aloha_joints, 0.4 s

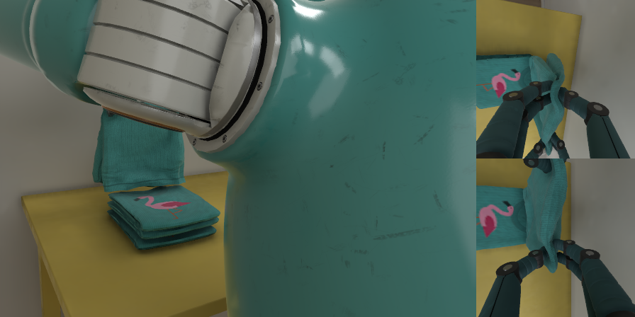R joints 120 47 -85 80 89 -68 61, 647 -46 1007, 41 14 -90, 91 0 41, 2, tips 0 -16 145, 12 2 147, -12 5 146. L joints 109 46 -65 77 -100 84 53, 651 83 1008, 35 -10 -93, 94 -1 35, 2, tips 0 10 146, 12 -10 146, -12 -8 147. Torso joints 427. Base. Camera -211 366 1138, 78 -57 -25, -57 -82 7
[1.900, 0.800, -1.141, 1.336, -1.748, 1.465, 0.923, 0.02, 0.000, 0.010, 0.146, 0.012, -0.010, 0.146, -0.012, -0.008, 0.147, 2.102, 0.816, -1.492, 1.402, 1.553, -1.194, 1.057, 0.02, 0.000, -0.016, 0.145, 0.012, 0.002, 0.147, -0.012, 0.005, 0.146, 0.427, 0.000, 0.000, 0.000]

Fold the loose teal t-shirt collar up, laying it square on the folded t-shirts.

[1.856, 0.840, -1.149, 1.463, -1.786, 1.434, 1.004, 0.00, 0.000, -0.018, 0.129, 0.012, 0.010, 0.136, -0.012, 0.016, 0.135, 2.079, 0.847, -1.509, 1.517, 1.485, -1.161, 1.153, 0.00, 0.000, 0.011, 0.131, 0.012, -0.020, 0.135, -0.012, -0.014, 0.136, 0.427, 0.000, 0.000, 0.000]
